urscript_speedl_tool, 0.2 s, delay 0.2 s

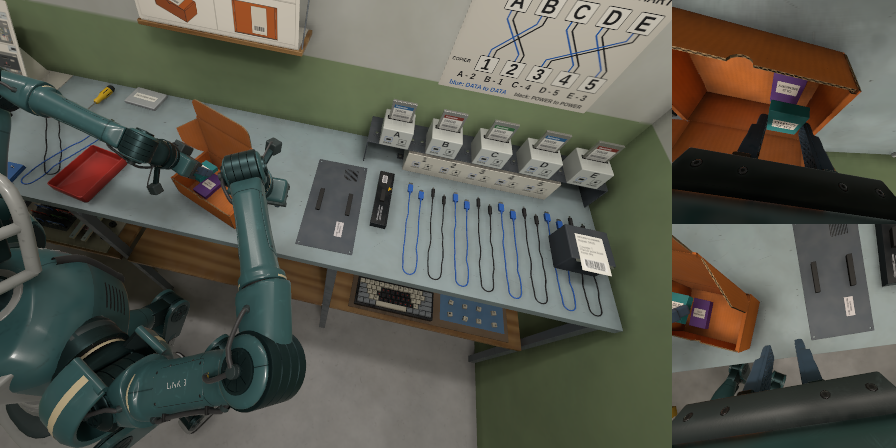R -109 597 413, 4 93 37, 99 1 -14, 30. L -325 690 577, 28 85 45, -84 -2 55, 43. Base. Camera 779, 7 86 51, 100 -8 0

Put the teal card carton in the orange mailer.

speedl(in_tool([0.000, 0.000, 0.000, 0.00, 0.00, 0.00]), a=5) # right
rq_move(186) # right
speedl(in_tool([0.043, 0.003, 0.059, 0.00, 0.00, 0.00]), a=5) # left
rq_move(179) # left
set_base([0.000, 0.000, 0.00])
